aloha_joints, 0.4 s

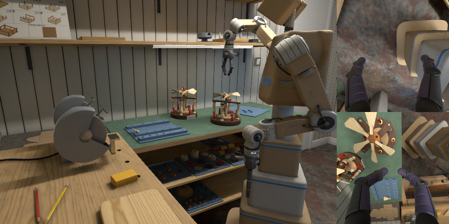R joints 147 43 -125 119 -75 37 29, 323 -305 1147, 2 4 -100, -66 75 2, 22, tips 0 -20 146, 0 19 147. L joints -33 -8 1 114 32 -78 54, 128 289 705, 0 0 -100, 0 -100 0, 126, tips 0 75 146, 0 -74 147. Torso joints 559. Base. Camera 121 1240 1263, 36 -90 -24, -93 -37 -1
[-0.584, -0.139, 0.012, 1.990, 0.555, -1.361, 0.938, 1.00, 0.000, 0.075, 0.146, 0.000, -0.074, 0.147, 2.563, 0.744, -2.174, 2.079, -1.304, 0.652, 0.501, 0.18, 0.000, -0.020, 0.146, 0.000, 0.019, 0.147, 0.559, 0.000, 0.000, 0.000]

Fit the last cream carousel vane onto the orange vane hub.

[-0.583, -0.143, 0.018, 1.990, 0.551, -1.362, 0.934, 1.00, 0.000, 0.075, 0.146, 0.000, -0.074, 0.147, 2.563, 0.741, -2.173, 2.078, -1.304, 0.653, 0.502, 0.18, 0.000, -0.020, 0.146, 0.000, 0.019, 0.147, 0.559, 0.056, 0.038, 0.120]
